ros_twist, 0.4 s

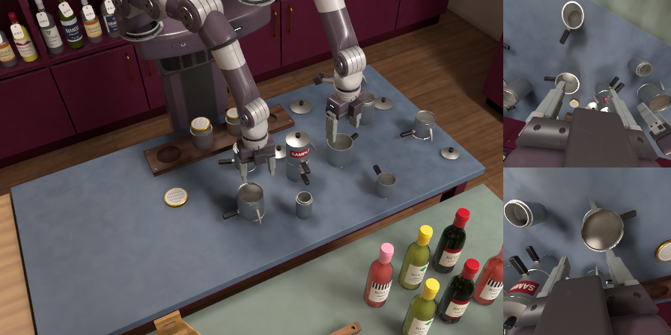R 520 -46 931, 1 0 -100, -17 -98 0, 70. L 559 202 1021, 1 0 -100, 21 -98 0, 79. Base. Camera 1402 -428 1972, -63 26 -73, 43 90 -5

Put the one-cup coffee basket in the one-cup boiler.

right_twist: {linear: {x: 0.001, y: 0.002, z: -0.001}, angular: {x: 0.00, y: 0.00, z: 0.00}}
right_gripper: {position: 0.070}
left_twist: {linear: {x: 0.002, y: 0.002, z: -0.001}, angular: {x: 0.00, y: 0.00, z: 0.00}}
left_gripper: {position: 0.079}
cmd_vel: {linear: {x: 0.198, y: 0.159}, angular: {z: -0.004}}
